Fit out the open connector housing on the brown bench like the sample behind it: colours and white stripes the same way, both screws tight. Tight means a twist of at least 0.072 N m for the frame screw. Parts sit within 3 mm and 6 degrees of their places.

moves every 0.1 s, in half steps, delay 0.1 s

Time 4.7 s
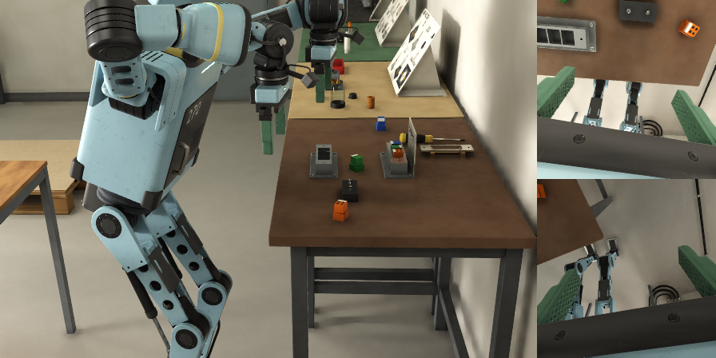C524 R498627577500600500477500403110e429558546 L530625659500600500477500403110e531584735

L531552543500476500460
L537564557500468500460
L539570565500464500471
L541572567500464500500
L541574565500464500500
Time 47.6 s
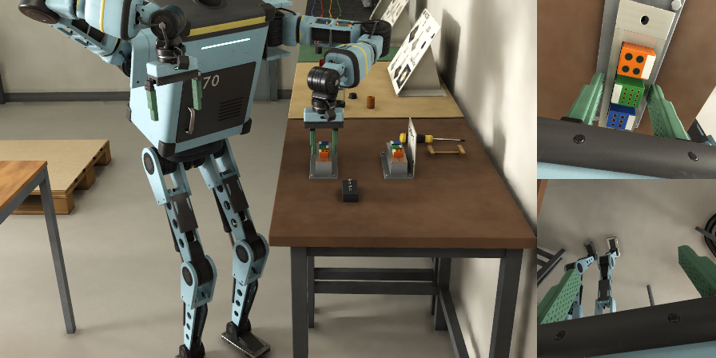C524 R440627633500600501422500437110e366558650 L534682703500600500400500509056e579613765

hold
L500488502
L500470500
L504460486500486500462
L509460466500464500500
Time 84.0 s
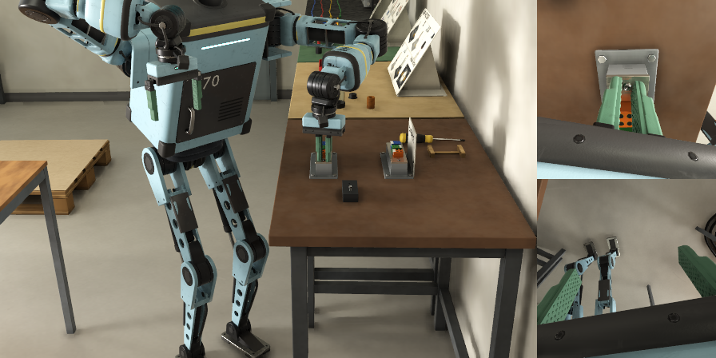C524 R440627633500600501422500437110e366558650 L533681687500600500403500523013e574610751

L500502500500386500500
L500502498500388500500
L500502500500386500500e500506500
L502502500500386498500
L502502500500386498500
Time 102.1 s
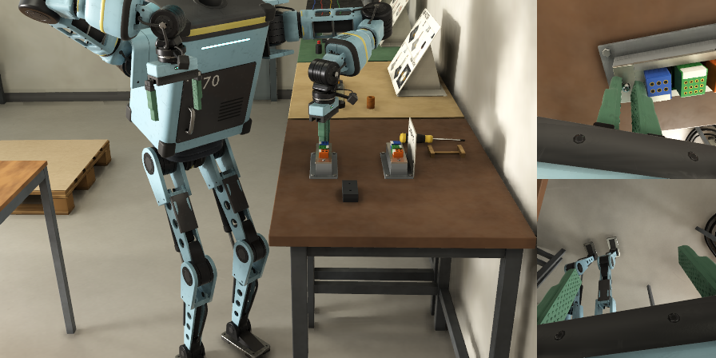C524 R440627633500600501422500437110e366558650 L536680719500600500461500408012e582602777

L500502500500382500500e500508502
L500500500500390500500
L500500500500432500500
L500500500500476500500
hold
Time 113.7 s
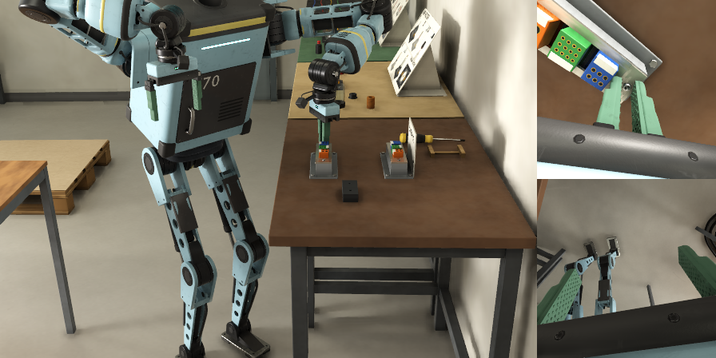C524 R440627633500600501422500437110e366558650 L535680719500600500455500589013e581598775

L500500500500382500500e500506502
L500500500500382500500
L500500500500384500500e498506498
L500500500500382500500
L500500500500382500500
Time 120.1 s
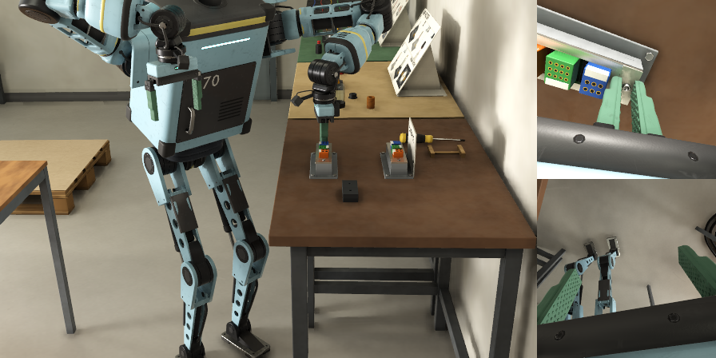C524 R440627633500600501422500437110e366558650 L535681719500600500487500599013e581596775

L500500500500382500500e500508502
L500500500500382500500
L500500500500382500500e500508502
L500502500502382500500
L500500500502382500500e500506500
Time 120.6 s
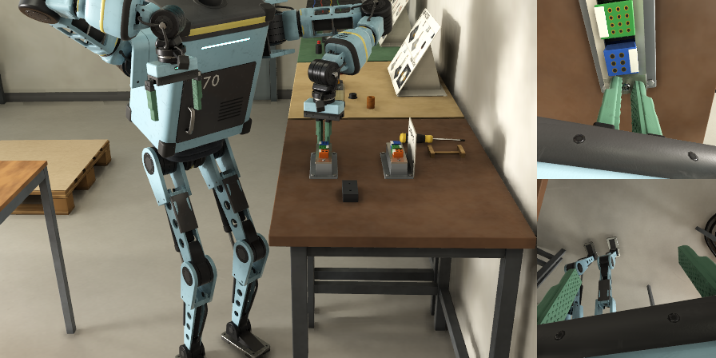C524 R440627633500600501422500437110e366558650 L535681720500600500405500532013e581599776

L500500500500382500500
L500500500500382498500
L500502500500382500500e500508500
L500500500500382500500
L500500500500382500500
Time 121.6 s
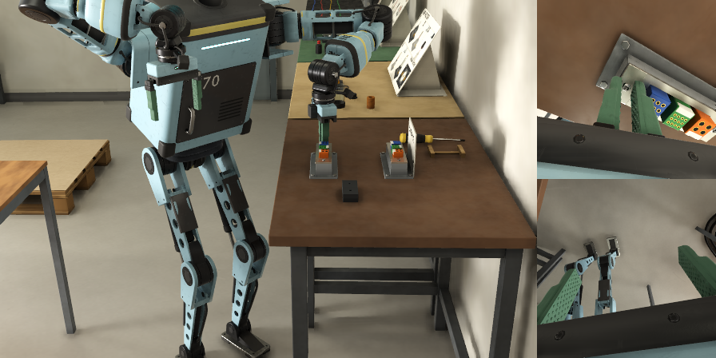C524 R440627633500600501422500437110e366558650 L535681719500600500529500404013e582604777

L500500500500476500500
L500500500500496500500
hold
L500500500500508500487
L500500500500550500500
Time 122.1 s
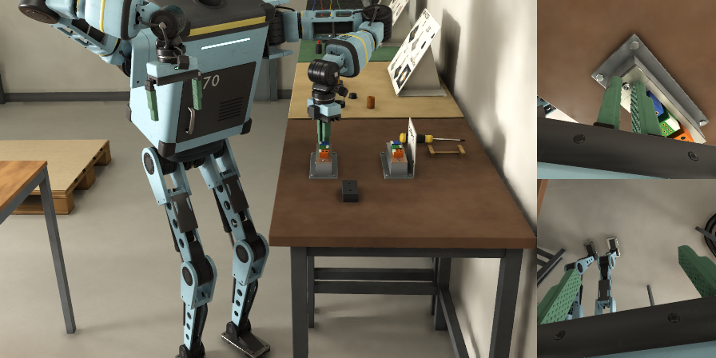C524 R440627633500600501422500437110e366558650 L535681719500600500547500412012e582604777

L500500500500594500500
L500500500500614502500e498490496
L500500500500618502500
L500500500500618500500e498488494
L500500500500616500500
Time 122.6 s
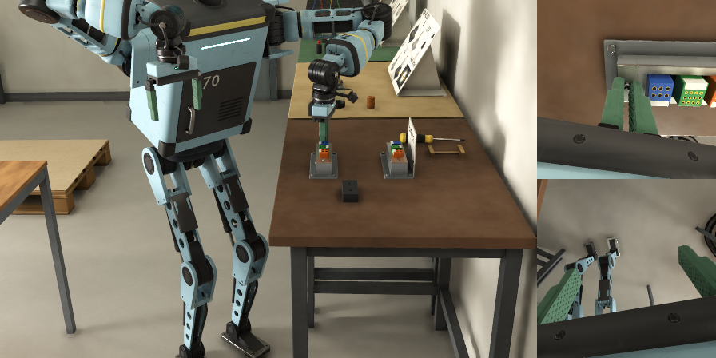C524 R440627633500600501422500437110e366558650 L535681720500600500460500408007e582603777

L500500500500616500500e500490498
L500500500500618502500
L500500500500618502500e498488496
L500500498500618500500
L500500498500618500500
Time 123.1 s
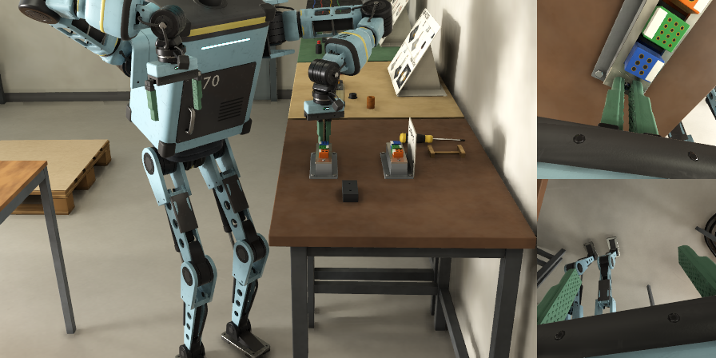C524 R440627633500600501422500437110e366558650 L535681720500600500400500494007e582600776

L500500498500618500500e498490494
L500500500498618500500
L500502500498618502500
L500502500500618500500e498490496
L500502500500618500500
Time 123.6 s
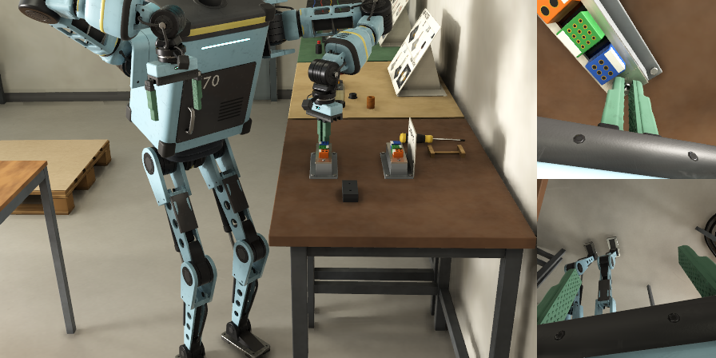C524 R440627633500600501422500437110e366558650 L535681720500600500449500586007e581598776

L500502500500618500500
L500502500500618500500e498490494
L500502500500618500500
L498502500500618500500
L498502500500618502500e496492494
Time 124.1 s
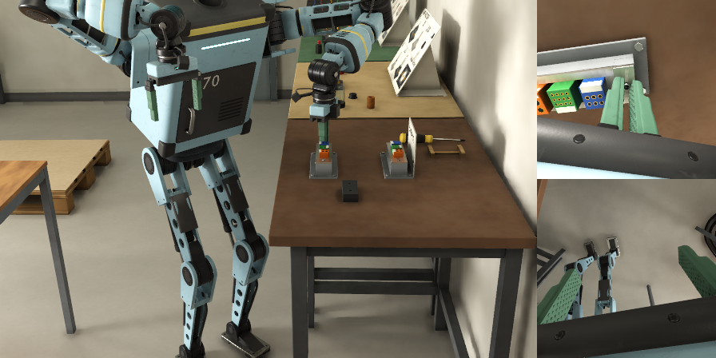C524 R440627633500600501422500437110e366558650 L535681719500600500553500585008e581595774

L500502500500620502500
L500502500500620500500
L500502500500618500500e496492492
L500502500500618500500
L500502500500610500500
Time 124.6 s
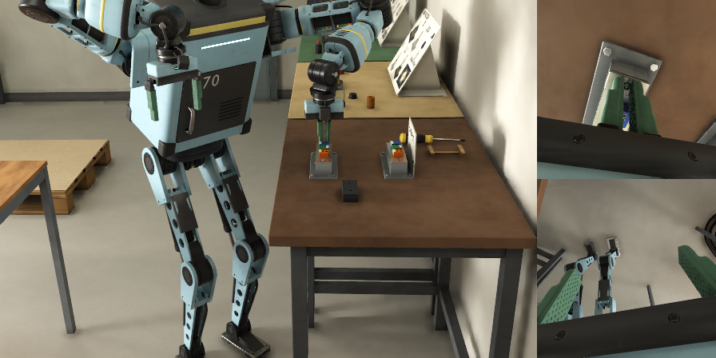C524 R440627633500600501422500437110e366558650 L535681719500600500600500491008e580593773

L500502500500570500500
hold
hold
hold
L500502502500500500514
L500502502500500500505
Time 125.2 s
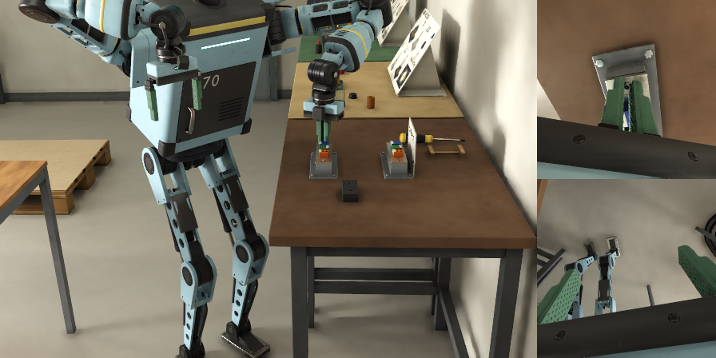C524 R440627633500600501422500437110e366558650 L535681719500600500587499451007e580592773

hold
hold
L500500500500474500500e500496500
L500500498500430500500
L500500498500398500500
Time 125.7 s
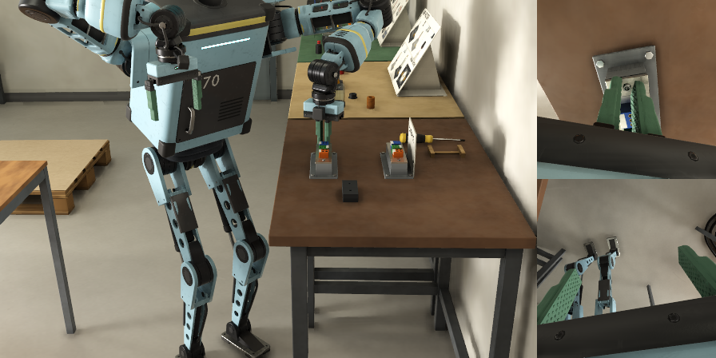C524 R440627633500600501422500437110e366558650 L535681720500600500590500457012e580592773

L502500500500388500500e502506504
L500500502500386500500
L500500500500386500500
L500500500500386500500e500506500
L500500500500388500500
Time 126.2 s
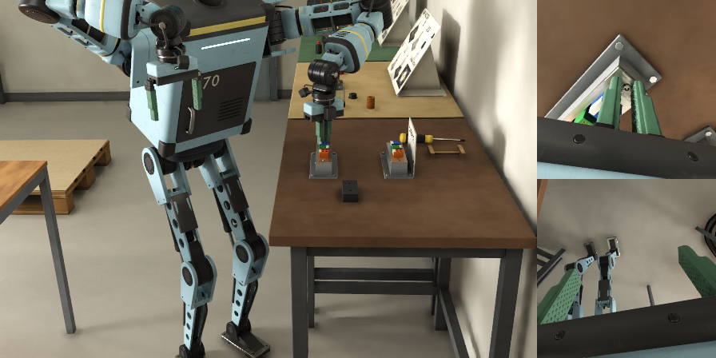C524 R440627633500600501422500437110e366558650 L535681720500600500584500554012e581595774

L500500500502388500500
L500500500502388500500e500506500
L500500500500386498500
L500500500500386498500
L500502500500386500500e502508502
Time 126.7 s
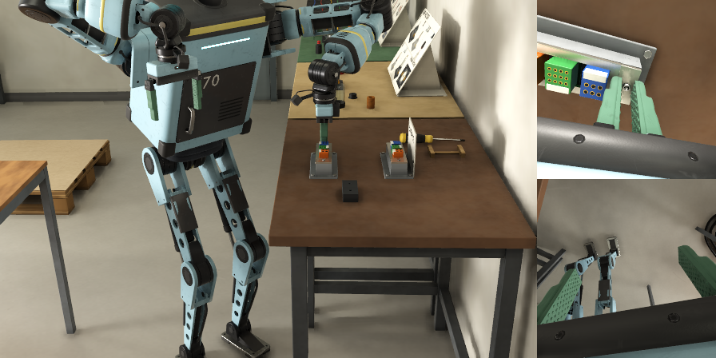C524 R440627633500600501422500437110e366558650 L535681719500600500495500600012e581596775

L500502500500388500500
L500500500500386500500
L500500500500386500500e502508506
L502500500500386500500
L500500500500388500500e500506502
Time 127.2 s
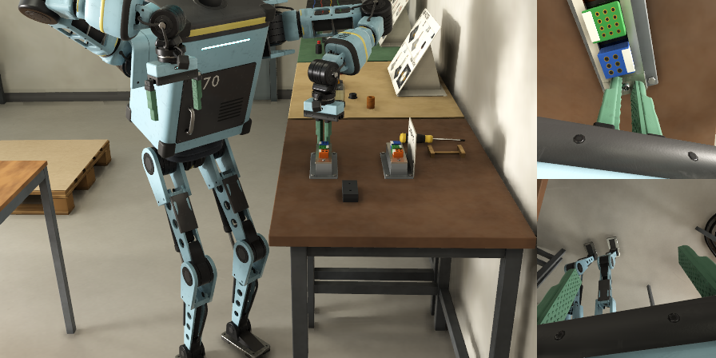C524 R440627633500600501422500437110e366558650 L535681720500600500410500544012e581599776

L498502500502388500500
L500500500500388500500
L500500500500386500500e500506502
L500500500500386500500
L500500500500388500500
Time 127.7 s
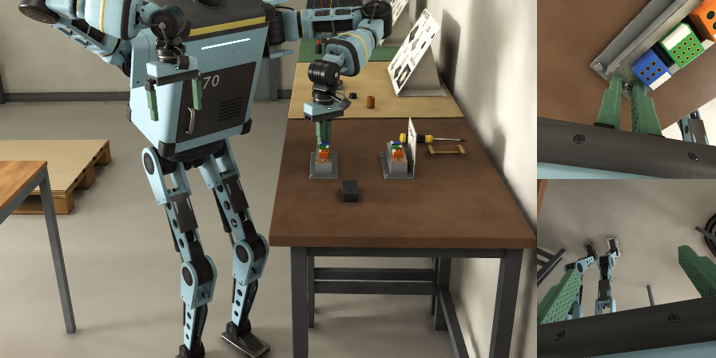C524 R440627633500600501422500437110e366558650 L535681719500600500417500444012e582601776

L500500500500386500500e500508502
L500500500500386500500
L500500500500388500500
L500502502502412500500e500506500
L500500500500456500500
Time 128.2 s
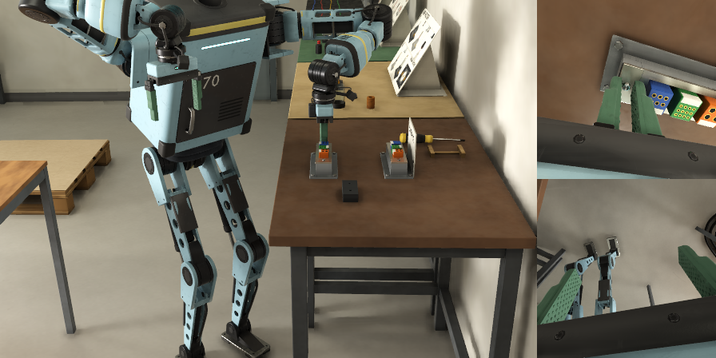C524 R440627633500600501422500437110e366558650 L535681719500600500508500400012e582604778

hold
hold
L500500500500548500487
L500502500500596500500
L500502500500614500500e498488494
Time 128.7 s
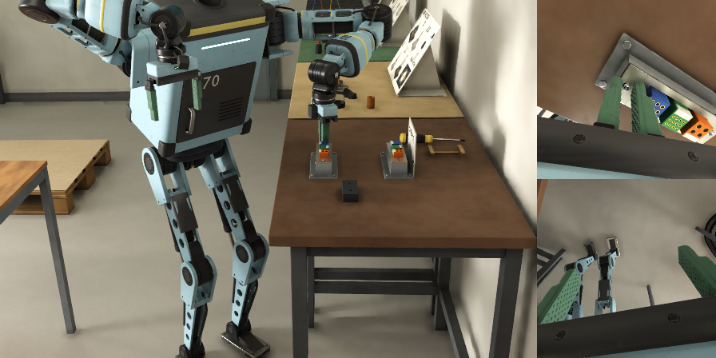C524 R440627633500600501422500437110e366558650 L535681720500600500514500401009e582604777

L498502502500612500500
L498502502500612500500
L498502502500614500500e500490496
L498502502500616500500
L498502502500614500500
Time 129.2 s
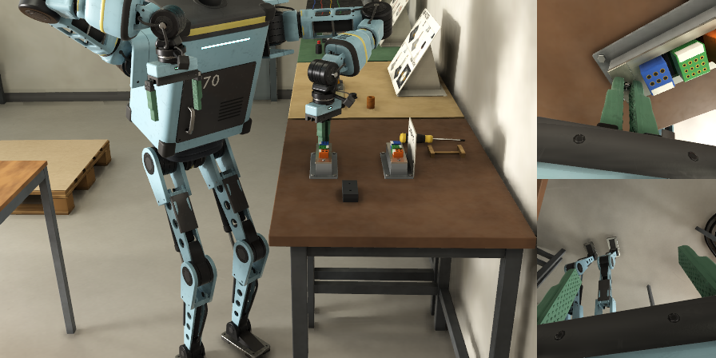C524 R440627633500600501422500437110e366558650 L535681720500600499421500439008e582601777

L498502502502614500500e498490494
L498502500500614500500
L498502500500614502500
L496502500500614502500e498490496
L496502502502614500500
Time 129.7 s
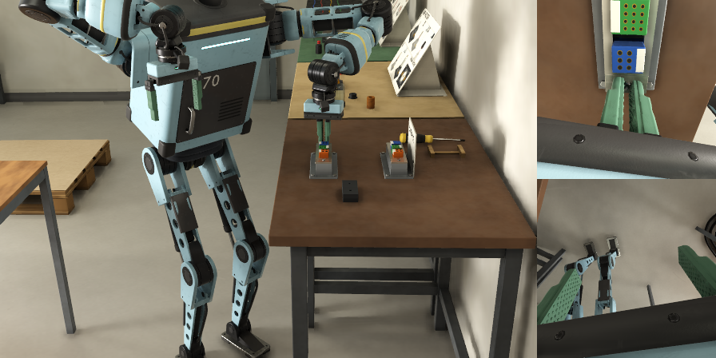C524 R440627633500600501422500437110e366558650 L536681720500600499408501538008e581599776

L496502502502616500500
L496502504502616502500e500492498
L496502504500614502500
L496502504500614502500
L496502504502614500500e498488492
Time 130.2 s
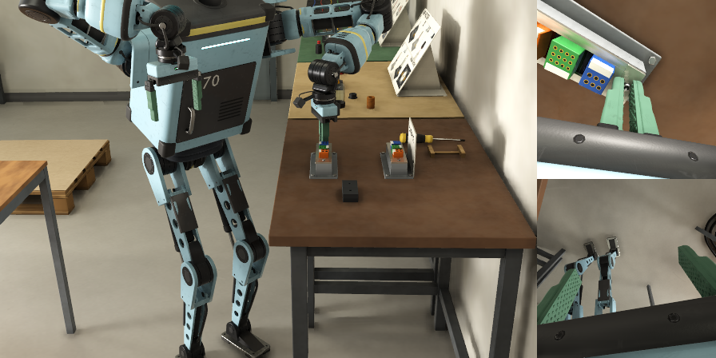C524 R440627633500600501422500437110e366558650 L535681719500600499488501599008e581596775

L498502504502614500500
L500502504502614500500
L500502504500614500500e498490498
L500502502500614500500
L500502500500614500500
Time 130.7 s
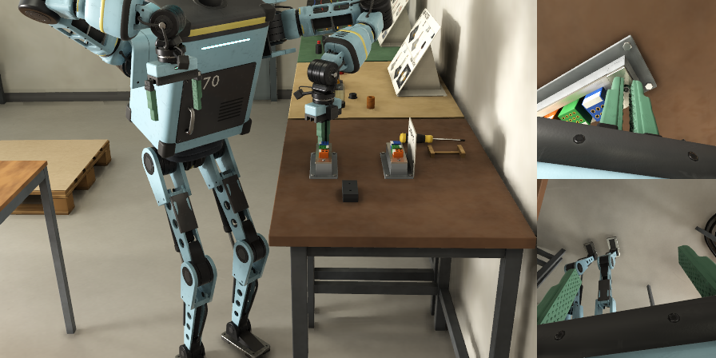C524 R440627633500600501422500437110e366558650 L535681720500600500581500559008e580594774

L500502498500614502500e498492496
L500502496500614502500
L500500496500606500500
L500502496500568500500
hold
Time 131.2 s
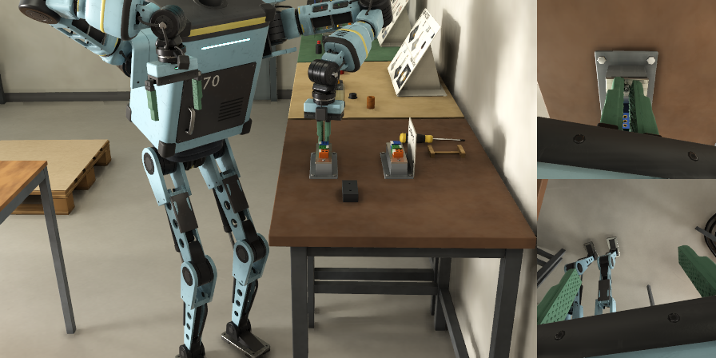C524 R440627633500600501422500437110e366558650 L535681720500600500592500461008e580592773

L500502498500504500500
hold
hold
L500502498500500500514
L500502498500500500505
hold
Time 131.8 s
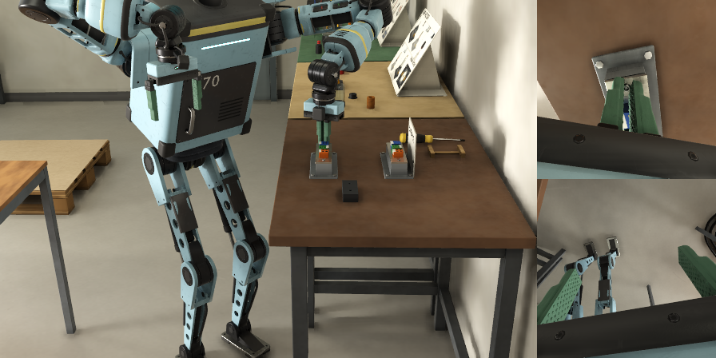C524 R440627633500600501422500437110e366558650 L535681720500600500587500451010e580592773

L500502500
L500498500
L500484500
L502466500500498500540e498476512
L508446500500490502540e498468526
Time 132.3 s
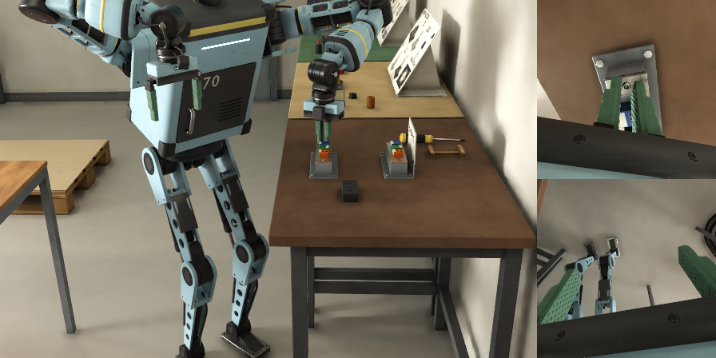C524 R440627633500600501422500437110e366558650 L535680719501600500587500451013e580591773

L518434500500478500540e499466538
L538428503500460500500e501472552
L554430507500444500500e497474562
L562434505500438500500
L558442505500440500500
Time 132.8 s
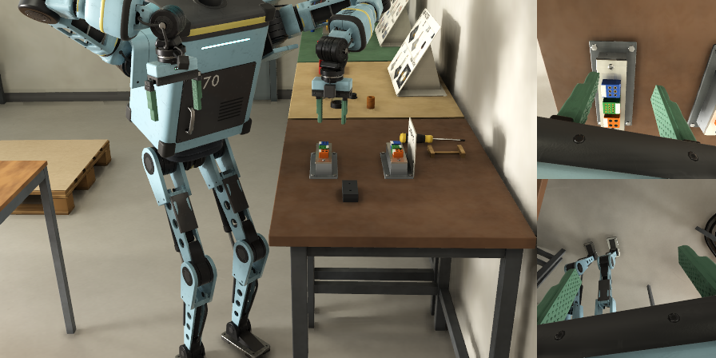C524 R440627633500600501422500437110e366558650 L543662720500600500597500477060e579583784

L544458503500454500500
L528474502502470500500
L514488500502486498500
L504496500
L500500500500500500500
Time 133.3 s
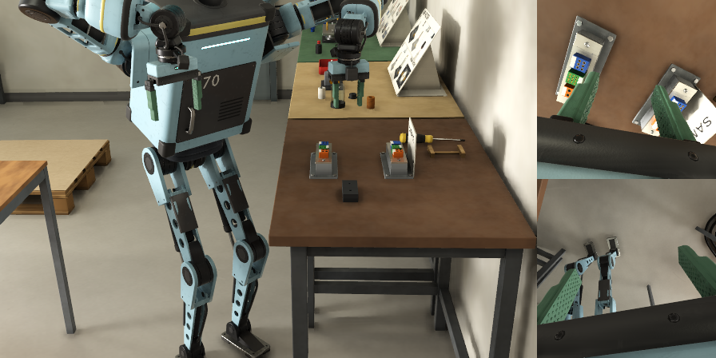C524 R440627633500600501422500437110e366558650 L553652721500600500599500514060e579581792

hold
hold
hold
hold
hold
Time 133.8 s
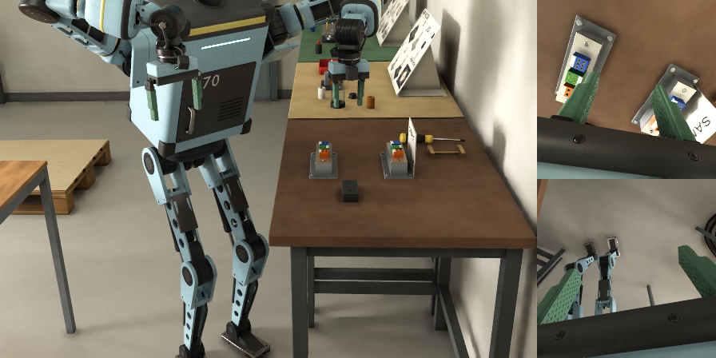C524 R440627633500600501422500437110e366558650 L553652721500600500599500514060e579581792

hold
hold
hold
hold
hold
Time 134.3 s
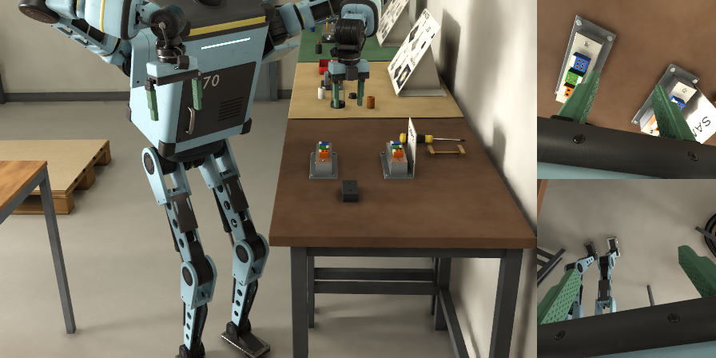C524 R440627633500600501422500437110e366558650 L553652721500600500599500514060e579581792

done
